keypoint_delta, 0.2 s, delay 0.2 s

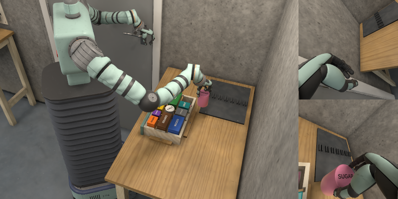R 294 975 1109, 1 100 0, 91 -1 41, 36, tips 13 6 105, 13 70 105, 5 38 53. L 1 917 1506, 0 100 0, -97 0 -25, 13, tips 13 -26 105, 18 -52 106, 3 -52 105. Base. Camera 1136, 0 68 74, 100 -1 0

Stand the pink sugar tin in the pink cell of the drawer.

R438501555512500507483501495t501515499i501486498m500500500 L500500500496500499504500502t500500500i500501500 B500500500
